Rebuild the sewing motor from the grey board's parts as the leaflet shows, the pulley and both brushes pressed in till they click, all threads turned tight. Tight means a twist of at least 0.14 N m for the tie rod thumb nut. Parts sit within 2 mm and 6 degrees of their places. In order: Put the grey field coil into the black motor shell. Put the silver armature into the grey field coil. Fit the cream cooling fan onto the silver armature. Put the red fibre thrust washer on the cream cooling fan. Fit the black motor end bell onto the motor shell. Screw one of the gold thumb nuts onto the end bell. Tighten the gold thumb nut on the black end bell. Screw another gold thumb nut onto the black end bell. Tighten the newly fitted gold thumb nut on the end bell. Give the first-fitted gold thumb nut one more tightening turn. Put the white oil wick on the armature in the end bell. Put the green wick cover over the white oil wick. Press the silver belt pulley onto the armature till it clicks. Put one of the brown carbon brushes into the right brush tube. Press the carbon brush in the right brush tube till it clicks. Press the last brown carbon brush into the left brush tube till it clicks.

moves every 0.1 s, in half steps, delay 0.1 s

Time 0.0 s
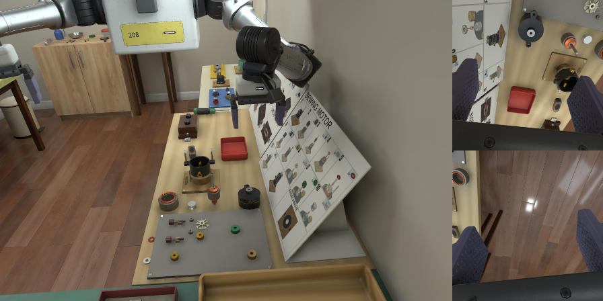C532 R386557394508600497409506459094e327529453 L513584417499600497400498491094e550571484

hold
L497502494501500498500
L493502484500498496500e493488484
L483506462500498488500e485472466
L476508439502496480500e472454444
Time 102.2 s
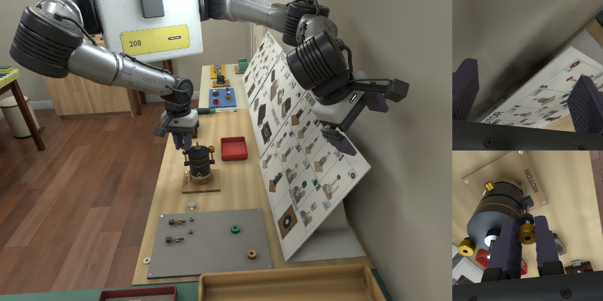C532 R460618450500600501402500521017e414528398 L561572382560579513436557449094e546536457

R500504500
hold
hold
R500502500500522500500
R500502500500548500500
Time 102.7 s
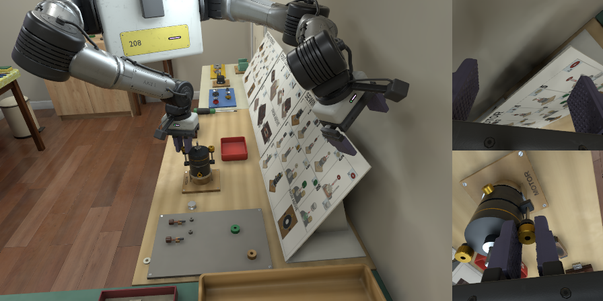C532 R460620449500600500402500521017e414529398 L561571382560579513436557449094e546536457

R500502500500580500500
R500502500500604500500e475540495
R500502500500616500500
R502502501500618500500
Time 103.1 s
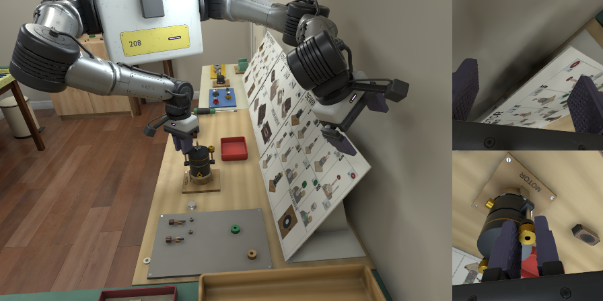C532 R460620449500600500425500566017e410535397 L561572382560579513436557449094e546536457

R502502501500620500500e472550500
R502502501500620500500
R502502501501620498500e473546503
R502502501501618498500
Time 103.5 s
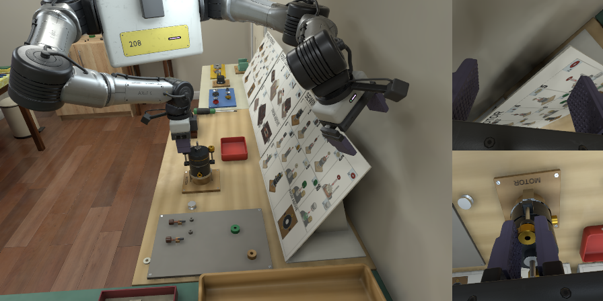C532 R460620449500600500500500600017e405545397 L561571382560579513436557449094e546536457

R502502501500618500500
R502502501502620501500e476550509
R502502501501618498500
R502502501501618498500e477546512
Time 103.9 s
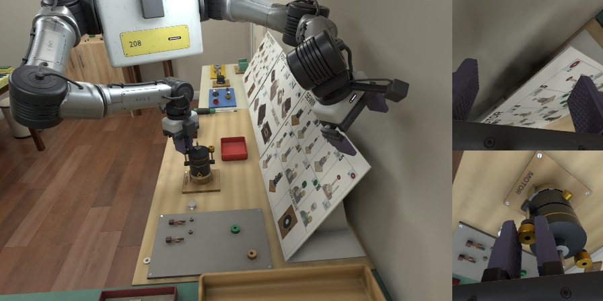C532 R460620449500600500575500566017e400554398 L561572382560579513436557449094e546536457

R502502501501618498500
R502502501500616500500
R502502501501596498500e482540515
R502502501501568498500
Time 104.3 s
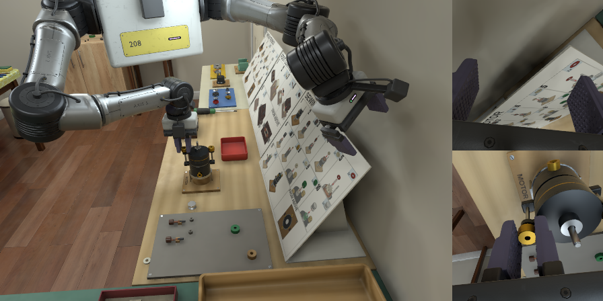C532 R460620450500600500599500490017e395564401 L561571382560579513436557449094e546536457

R502498501500536500500
R502496501500514500500
hold
hold
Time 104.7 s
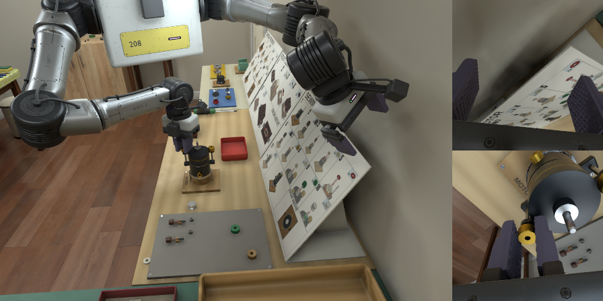C532 R460620450500600500591500459017e394568402 L561572382560579513436557449094e546536457

hold
R502498501501494498510
R502500501501486498506
R502502501500470500500
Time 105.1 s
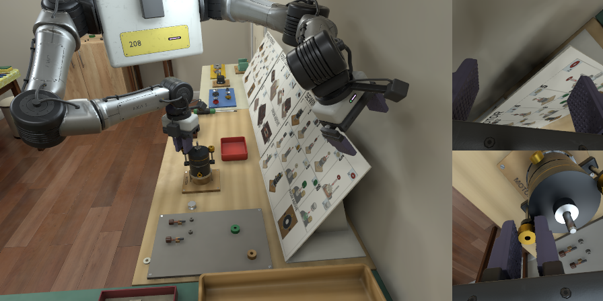C532 R460620450500600500592500461017e394568402 L561571382560579513436557449094e546536457

R502502501500452500500
R500502500500422500500e514464485
R498500499500398500500
R499498497500386500500
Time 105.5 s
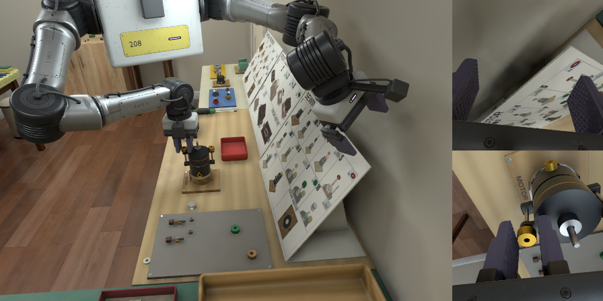C532 R460620450500600500600500504023e395564401 L561572382560579513436557450094e546536457

R500500500500386500500e522452487
R500500500500384500500
R500500500500384500500
R500500500500384500500
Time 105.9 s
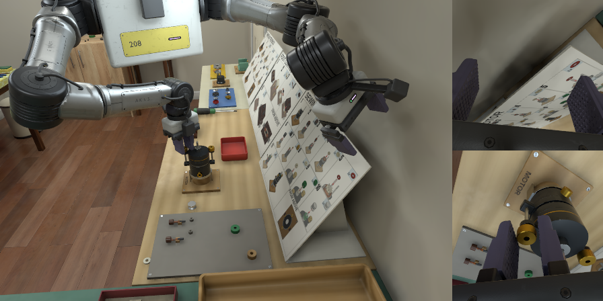C532 R460620450500600500565500576023e400554398 L561571382560579513436557449094e546536457

R498500499500386500500e526450495
R500498500500386500500
R500498500500384500500
R500500500500384500500
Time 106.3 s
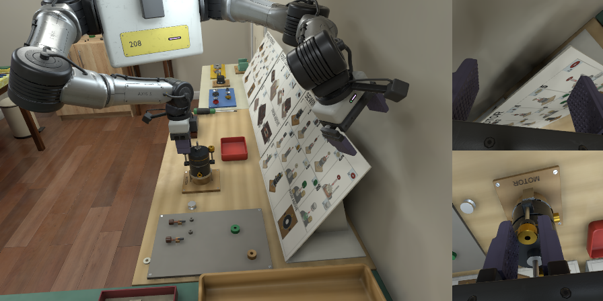C532 R460620449500600500488500599023e405544397 L561571382560579513436557449094e546536457

R500500500500384500500e530456504
R500500500498386499500
R500500500498386499500
R500500500500384500500e531450507
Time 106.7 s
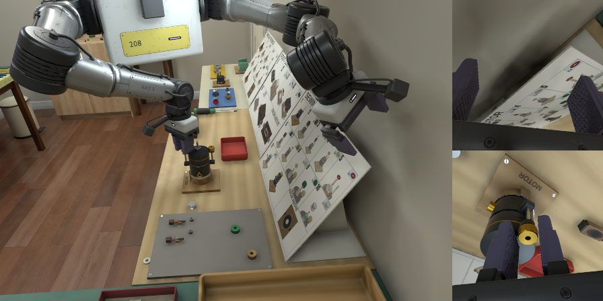C532 R460620450500600500419500558023e411535397 L561571382560579513436557449094e546536457

R500500500500384500500
R500498500500384500500
R500498500500384500500
R500500500500384500500e517478507
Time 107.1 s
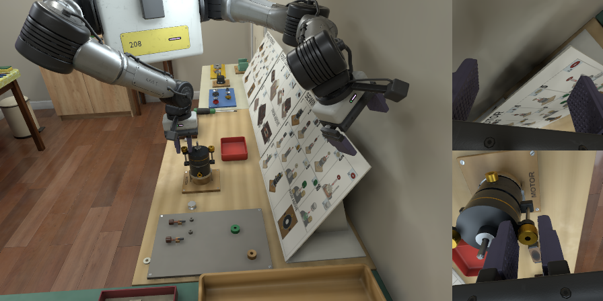C532 R460620450500600500402500478023e417526399 L561571382560579513436557449094e546536457

R500500500500386500500e512488507
R499500502500386500500e502500501
R500500500498384499500e503500502
R501500498498384499500e500502500
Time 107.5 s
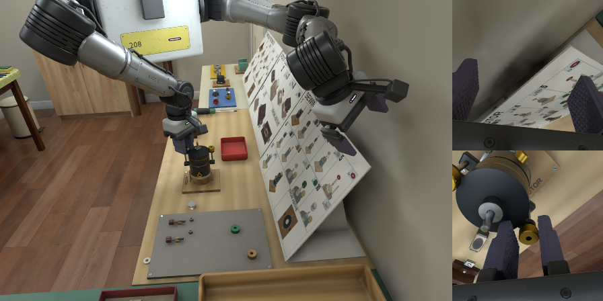C532 R460620450500600500450500413023e420522400 L561571382560579513436557450094e546537457

R500500500500388500500e498502499
R499500502502410501500e491506495
R500498500500436500476
hold
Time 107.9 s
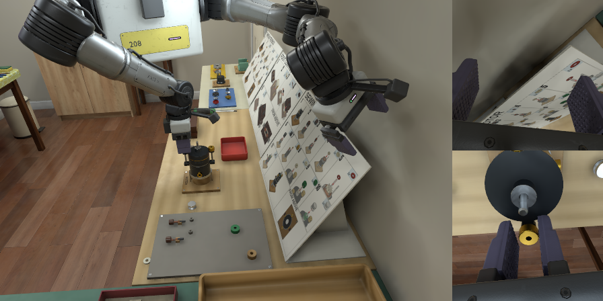C532 R460620450500600500519501402023e420523400 L561572382560579513436557449094e546536457

R500500500500500500500
R498502499500528500500
R500500500500550500500
R500500500500578500500
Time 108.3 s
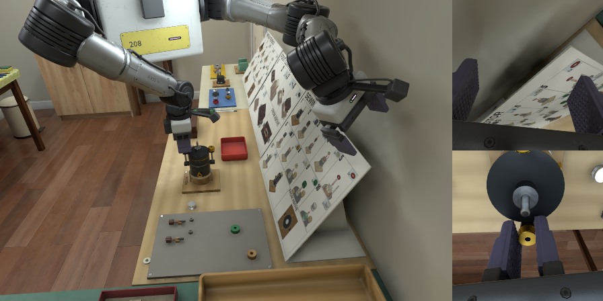C532 R460620449500600500515500401018e419523400 L561571382560579513436557449094e546536457

R499500502500602500500
R499500502500614500500
R499500502502616501500
R499500502502614501500
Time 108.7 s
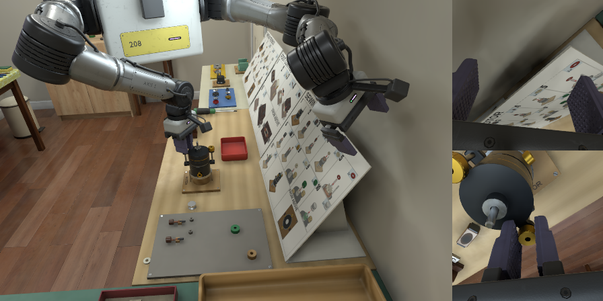C532 R460620449500600500445500416017e414530398 L561571382560579513436557449094e546536457

R499500502500616500500
R501500503500616500500
R501502503501616498500
R501502503501616498500
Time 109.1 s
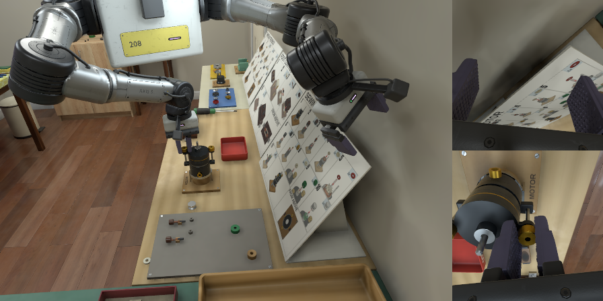C532 R460620449500600500401500484017e408540397 L561571382560579513436557449094e546536457

R501502503502616501500e476542502
R501502503502616501500
R502502504500616500500
R503502502500616500500
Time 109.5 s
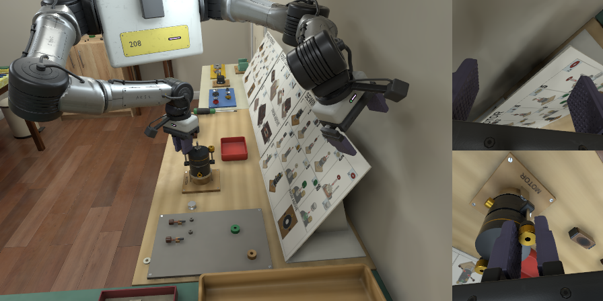C532 R460620449500600500422500562018e402549397 L561572382560579513436557449094e546536457

R503502502501616498500
R503502502501616498500
R503502502501616498500e480546514
R504502500501616498500
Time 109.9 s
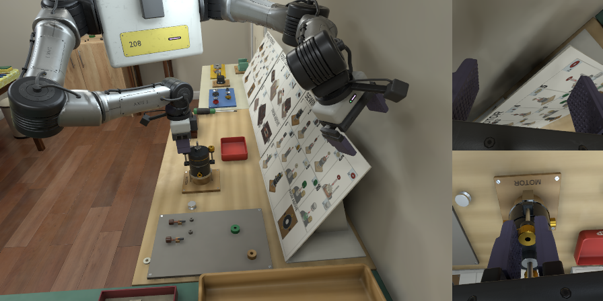C532 R460620449500600500493500600017e397559399 L561572382560579513436557449094e546536457

R504502500501616498500
R503502499500616500500
R503502499500616500500e482548522
R503502499500616500500
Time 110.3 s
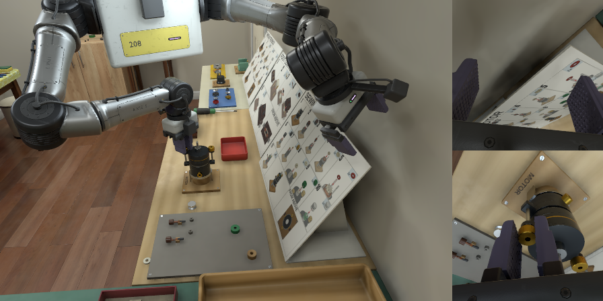C532 R460620450499600500569500573018e393569403 L561572382560579513436557449094e546536457

R503502499500616500500
R503502499500616500500e483548529
R501502498500612500500
R501502498500592500500
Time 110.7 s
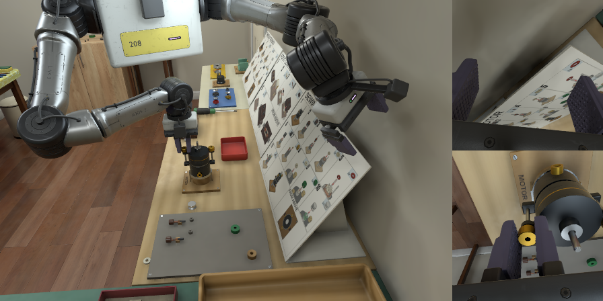C532 R460620450500600501600500498017e390579408 L561571382560579513436557449094e546536457

R501502498500566500500
R501502498500536500500
hold
hold
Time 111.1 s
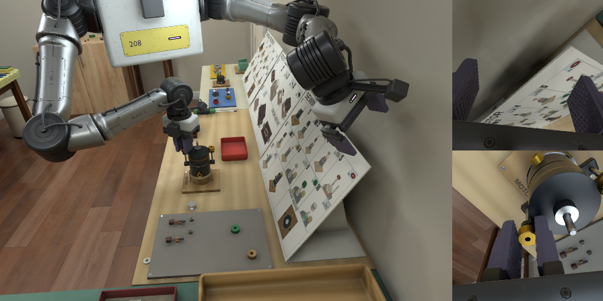C532 R460620450500600501591500459017e388586413 L561572382560579513436557449094e546536457

R501502498500494500510
R501500498500486500506
R501500498500470500500e505482484
R501500498500450500500
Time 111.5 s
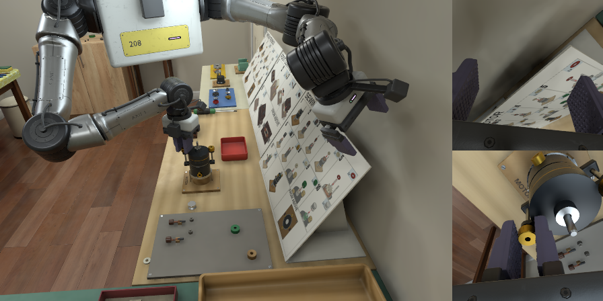C532 R460620450500600501593500464018e388585413 L561572382560579513436557450094e546536457

R501500498500420500500
R500500500500396500500
R500500500500386500500e514448469
R500500500500386500500
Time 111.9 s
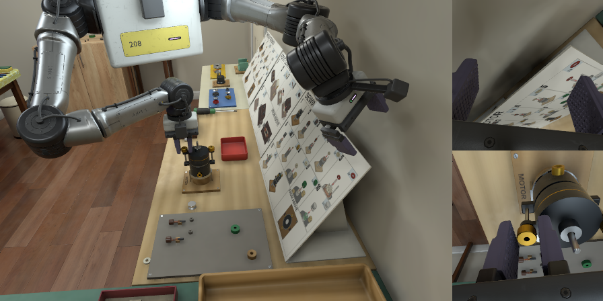C532 R460620449500600500597500524024e390579408 L561571382560579513436557450094e546536457

R500498500500384500500
R499500502500384500500
R500500500500384500500e519450476
R500500500500384500500
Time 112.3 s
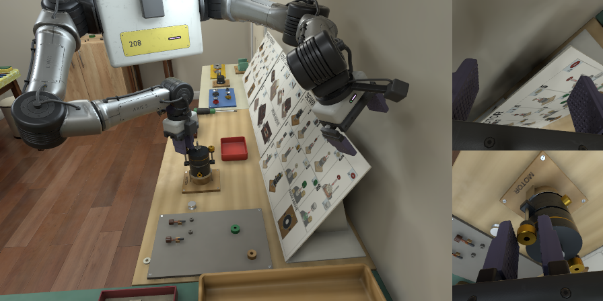C532 R460620450500600500548500588024e393569403 L561572382560579513436557449094e546536457

R500498500500386500500
R500498500500386500500
R500500500500384500500e523448485
R500500500500384500500
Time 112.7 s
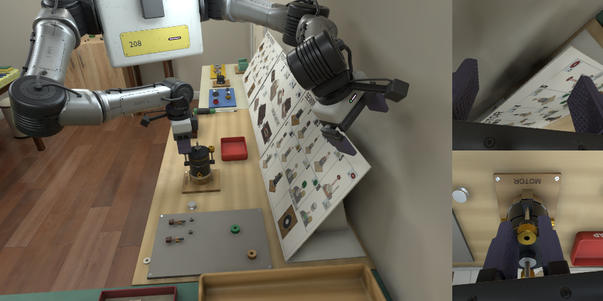C532 R460620450500600500468500595024e397559399 L561572382560579513436557450094e546536457

R500500500500384500500
R500500500500384500500
R500500500500386500500
R500500500500384500500
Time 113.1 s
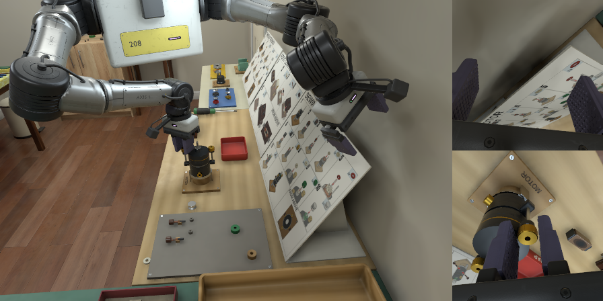C532 R460620450500600500408500539024e402549397 L561572382560579513436557449094e546536457

R500500500500384500500
R500498500500384500500
R500498500500386500500e531448502
R500500500500384500500
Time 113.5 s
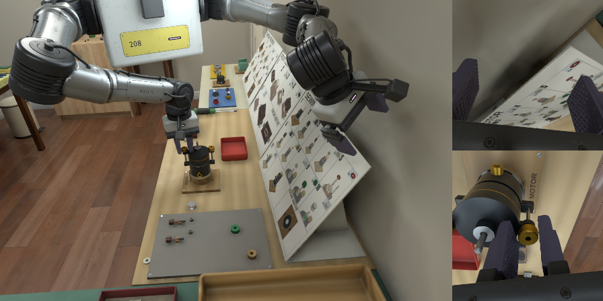C532 R460620450500600500409500459024e408540397 L561572382560579513436557450094e546536457

R500500500500384500500
R500500500500384500500
R500498500500386500500
R500500500500388500500
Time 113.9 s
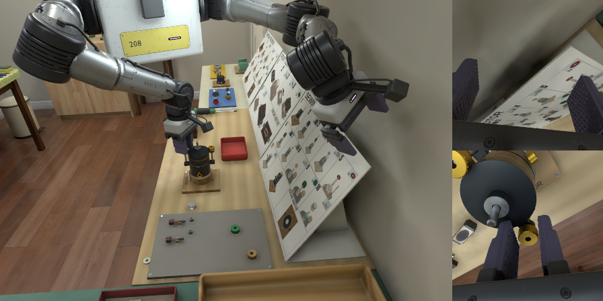C532 R460620450500600500470500405024e414530398 L561572382560579513436557449094e546536457

R500500500500410500500
R500500500500436500476
hold
R500500500500500500500
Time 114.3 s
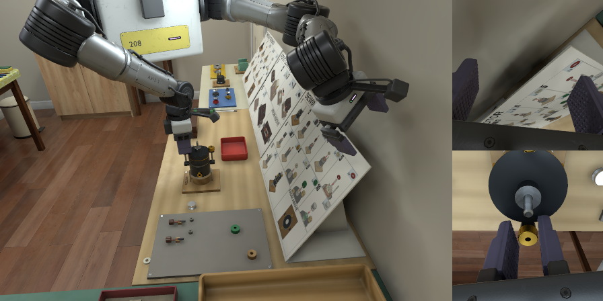C532 R460620450500600500527500404023e420523400 L561572382560579513436557449094e546536457

R500500500500528500500
R500500500500550500500
R500500500500578500500
R500500500500602500500
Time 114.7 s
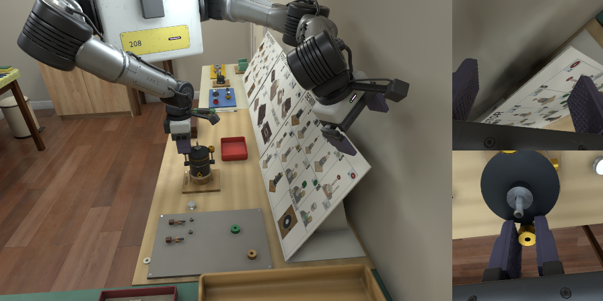C532 R460620449500600500502500400017e418525400 L561571382560579513436557449094e546536457

R500500500500614500500
R500500500500616500500
R500500500500614500500
R502500501500616500500
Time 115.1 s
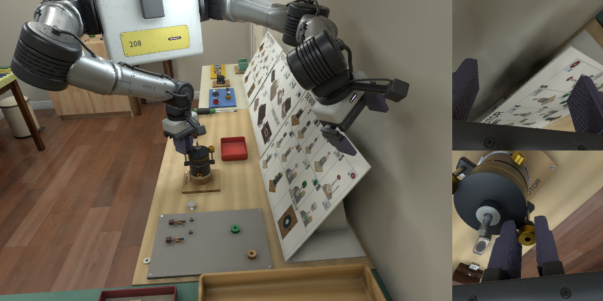C532 R460620449500600500429500429017e412533397 L561571382560579513436557449094e546536457

R501500503500616500500e474540496
R501500503500616500500
R502500501500616500500
R502500501501616498500
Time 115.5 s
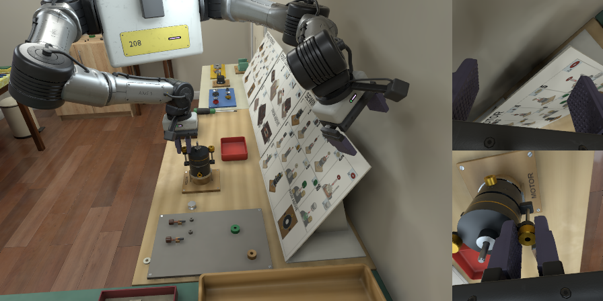C532 R460620449500600500400500505017e406542397 L561571382560579513436557449094e546536457

R502500501501616498500
R502500501501616498500e478542506
R502500501500614500500
R502500501500614500500
